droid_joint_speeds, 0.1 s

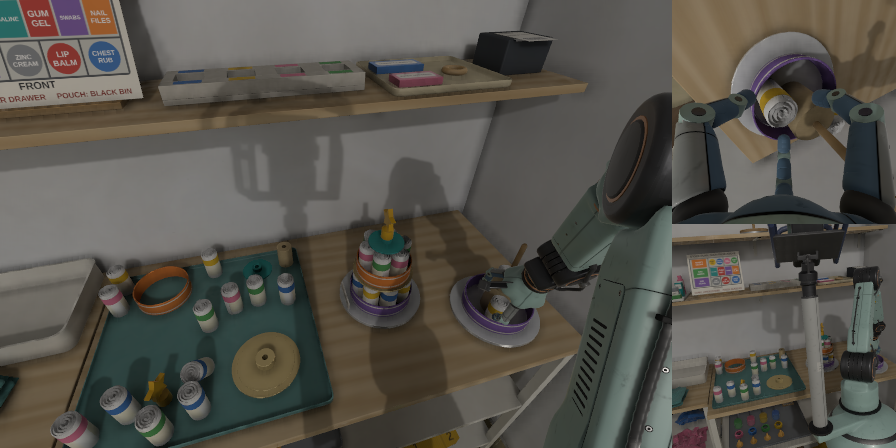R joints 51 25 118 54 19 -47, 345 -370 113, 35 -15 -93, 57 -75 33, 71, tips 0 -44 146, 38 22 146, -38 22 146. Torso joints 287. Base. Camera 52 178 730, 72 -29 -63, -37 -93 0

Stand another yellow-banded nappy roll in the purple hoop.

[-0.11, -0.37, 0.00, -0.68, 0.23, 0.75, 0.49, 0.000, 0.000, 0.000, 0.000, 0.000, 0.000, 0.000, 0.000, 0.000, 0.000, 0.000, 0.000, 0.00]
